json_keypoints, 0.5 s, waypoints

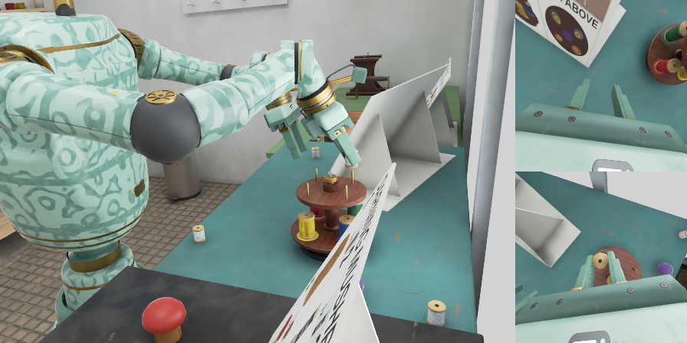R 625 -75 184, 44 14 -89, 29 -96 -1, 24. L 521 121 131, 32 -9 -94, -26 -97 0, 40. Base. Camera 554 -850 472, -13 92 -37, 99 11 -9
{"right": {"points": [571.6, -92.1, 290.6, 618.6, -54.3, 184.5, 631.1, -96.4, 184.2]}, "left": {"points": [482.8, 131.0, 244.4, 513.5, 91.7, 131.2, 528.9, 149.7, 131.2]}, "base": [0.0, 0.0, 0.000]}

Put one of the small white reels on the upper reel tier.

{"right": {"points": [574.2, -91.2, 264.2, 622.0, -54.6, 158.4, 633.7, -93.8, 158.1]}, "left": {"points": [482.3, 130.6, 244.8, 513.0, 91.2, 131.6, 528.4, 149.2, 131.5]}, "base": [0.1, 0.0, 0.000]}
